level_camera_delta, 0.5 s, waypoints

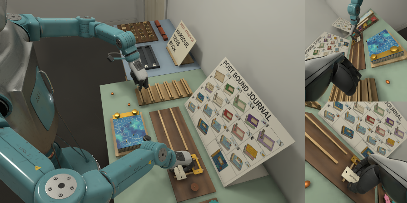R 104 760 340, 0 100 -1, 97 0 25, 32, tips 15 23 124, 22 69 125, 4 70 125. L -54 675 688, 0 100 0, -67 0 74, 0, tips 21 -44 80, 18 -48 125, 6 -44 75. Base. Camera 781, 0 74 67, 100 -1 0

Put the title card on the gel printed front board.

R495458505500500500485t501510498i500493498m500497499 L500500500t500500500i500500500m500500500 B500500500
